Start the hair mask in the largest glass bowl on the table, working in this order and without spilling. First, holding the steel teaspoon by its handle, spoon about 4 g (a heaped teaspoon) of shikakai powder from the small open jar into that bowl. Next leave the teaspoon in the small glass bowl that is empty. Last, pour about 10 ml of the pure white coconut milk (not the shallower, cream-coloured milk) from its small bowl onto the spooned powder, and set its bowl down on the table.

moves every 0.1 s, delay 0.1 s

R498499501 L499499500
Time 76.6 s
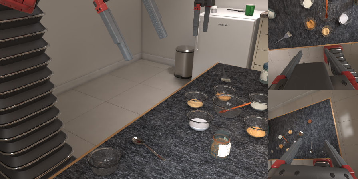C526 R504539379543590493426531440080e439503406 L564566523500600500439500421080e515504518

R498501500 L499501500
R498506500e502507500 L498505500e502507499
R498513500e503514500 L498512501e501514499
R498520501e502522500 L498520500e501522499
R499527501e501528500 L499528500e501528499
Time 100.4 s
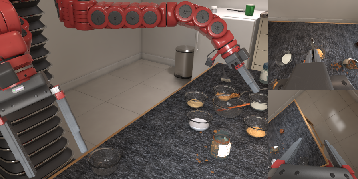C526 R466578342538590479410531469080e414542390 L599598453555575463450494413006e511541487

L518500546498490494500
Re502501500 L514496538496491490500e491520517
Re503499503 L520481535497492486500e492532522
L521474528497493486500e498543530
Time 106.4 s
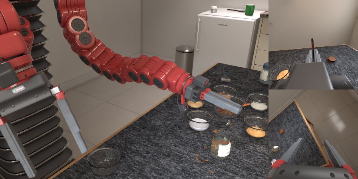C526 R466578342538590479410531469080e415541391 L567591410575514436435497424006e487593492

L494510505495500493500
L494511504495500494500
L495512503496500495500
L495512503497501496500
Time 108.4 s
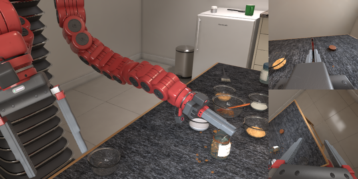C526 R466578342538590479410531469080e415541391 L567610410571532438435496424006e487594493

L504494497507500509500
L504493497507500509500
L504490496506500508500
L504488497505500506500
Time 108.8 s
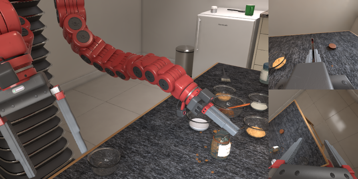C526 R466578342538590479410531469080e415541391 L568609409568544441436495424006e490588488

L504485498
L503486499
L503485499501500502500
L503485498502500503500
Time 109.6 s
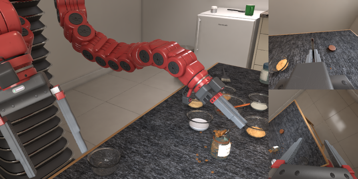C526 R466578342538590479410531469080e415541391 L571602407563555445437495423006e494577481

L504498497507500510500
L504499497507500510500
L505498497507500510500
L506497496507500510500
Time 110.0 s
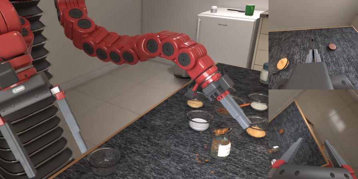C526 R466578342538590479410531469080e415541391 L573601405556565449437494422006e497567473

L507498497507499510500
L504497496507500509500e512437472
L500496497506501506500
hold
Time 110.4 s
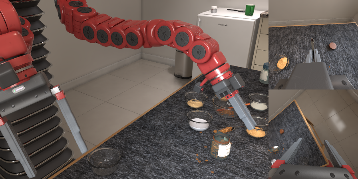C526 R466578342538590479410531469080e415541391 L576601403549574455438493422006e501552465

hold
hold
hold
hold
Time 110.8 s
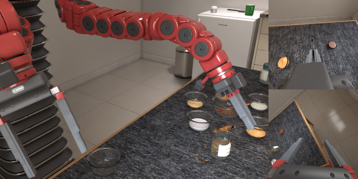C526 R466578342538590479410531469080e415541391 L575601403547577456437494422006e501545462

hold
hold
L499497502
hold
hold
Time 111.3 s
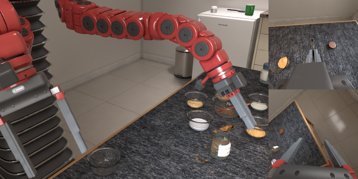C526 R466578342538590479410531469080e415541391 L575601403547576456438494422006e501545462

hold
hold
L497503503497500498500
L495503505495500495500e488529510
L494504508493500492500e483540517
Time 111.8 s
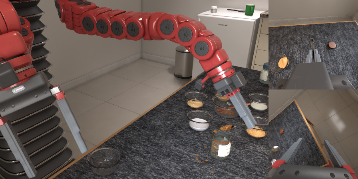C526 R466578342538590479410531469080e415541391 L575600403548576456438494422006e501546462

L493500508493500490500
L493499507493500490500
L493497505493501490500
L494497504492501490500
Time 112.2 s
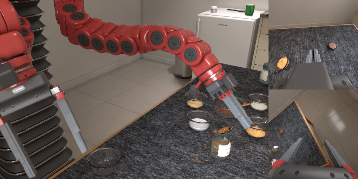C526 R466578342538590479410531469080e415541391 L573602405555568451437494422006e495559469

L494498504492501490500
L494499505492500490500
L493501505492500490500
L494502505492500490500
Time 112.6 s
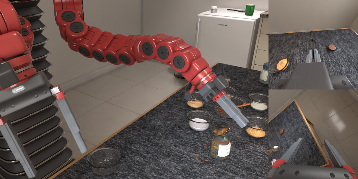C526 R466578342538590479410531469080e415541391 L572601407561557445436495423006e493570478

L493504505493501491500
L495503504495501493500
hold
L498499501
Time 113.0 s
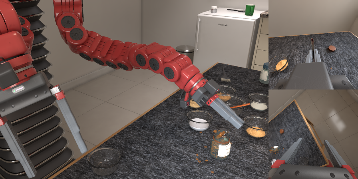C526 R466578342538590479410531469080e415541391 L570603408566546441436495424006e491578485

hold
hold
hold
hold
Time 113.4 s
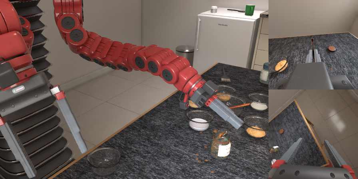C526 R466578342538590479410531469080e415541391 L569603408567544440435496424006e490579486

hold
hold
L499499500
hold
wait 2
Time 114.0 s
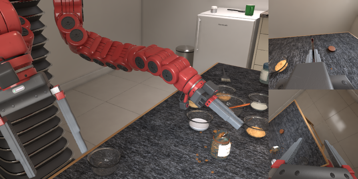C526 R466578342538590479410531469080e415541391 L569603408567544440435496424006e490579486

hold
L500497503498499498500
L499496504496499496500
hold
L498497502
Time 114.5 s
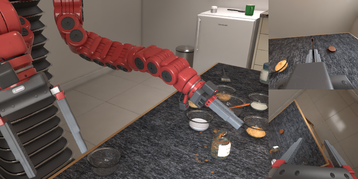C526 R466578342538590479410531469080e415541391 L569603408568543440436496424006e490579487

hold
hold
hold
L499498502498500496500e500510503
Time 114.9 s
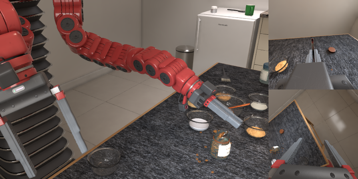C526 R466578342538590479410531469080e415541391 L569602408569540440436495424006e490580488

L497497503496501494500
L497498503496501494500
L498498503
hold
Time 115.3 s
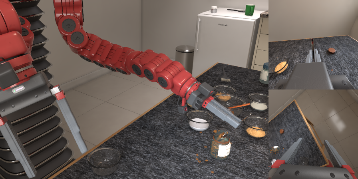C526 R466578342538590479410531469080e415541391 L568602409570535438435496424006e489583490

hold
hold
hold
L498497502498500497500
L497496503496500495500
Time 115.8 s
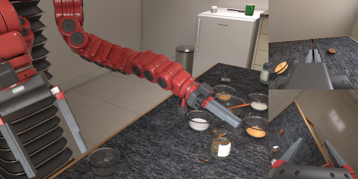C526 R466578342538590479410531469080e415541391 L568602409571533438435496424006e489584491

L497496503496500495500
L497498502
hold
hold
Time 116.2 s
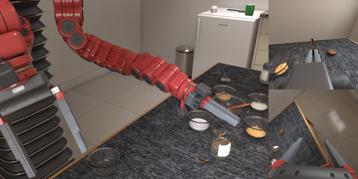C526 R466578342538590479410531469080e415541391 L568601409572528437435497424006e488585493

L499499501
hold
hold
hold
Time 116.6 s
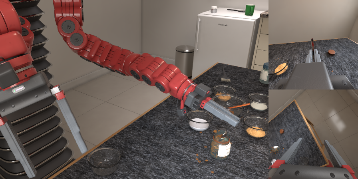C526 R466578342538590479410531469080e415541391 L568601409572528436435497424006e488586493

hold
hold
hold
hold
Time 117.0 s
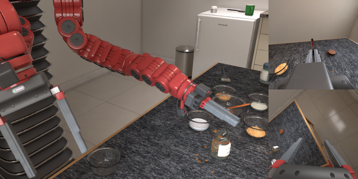C526 R466578342538590479410531469080e415541391 L568601409572528436435497424006e488586493

hold
hold
hold
hold
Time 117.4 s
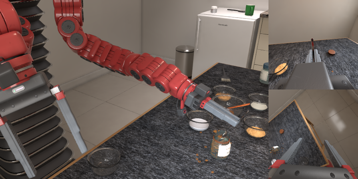C526 R466578342538590479410531469080e415541391 L568601409572528436435497424006e488586493

hold
L501500501502499503500
L502502500505499506500
L503504499507499509500
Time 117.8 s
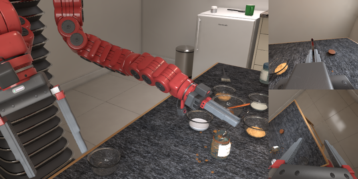C526 R466578342538590479410531469080e415541391 L568601409572529437435497424006e488586493

L503505498507500510500
L503503497507500510500
L503503498507500510500
L503501498507500509500
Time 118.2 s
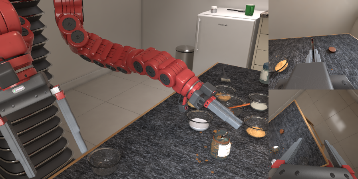C526 R466578342538590479410531469080e415541391 L569603408568542440436496423006e490582488

L503498498507500509500
L504495498506500508500
L504492496506500508500
L505492496506500508500
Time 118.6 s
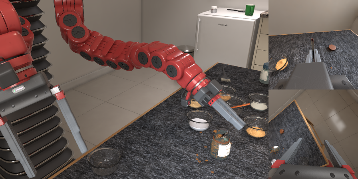C526 R466578342538590479410531469080e415541391 L571603407564553444436495423006e492576482

L505493496507500509500
L505496498507500510500
L505496497507500509500
L505498497507500510500
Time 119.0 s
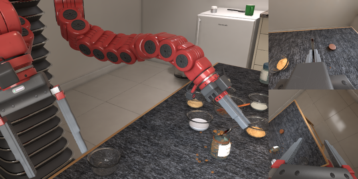C526 R466578342538590479410531469080e415541391 L573602406558563448437494423006e494567474

L505498496508500510500
L505498497507499511500
L503495494507500509500e519438475
L501493497506501506500e517450484
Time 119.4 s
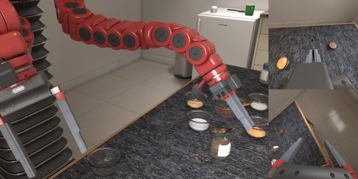C526 R466578342538590479410531469080e415541391 L575602404550573453438493422006e498553465

hold
hold
L499498502
hold
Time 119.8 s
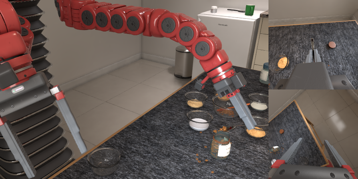C526 R465578342538590479410531469080e415541391 L575601403547577456437494422006e501541461

hold
hold
hold
L504495512
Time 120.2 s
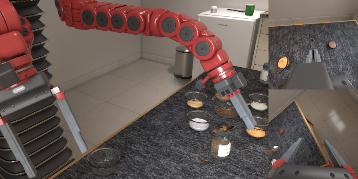C526 R466578342538590479410531469080e415541391 L575601403547577456437494422006e502541461

L509492522
L513490532
L515489537
L516490540499501500500
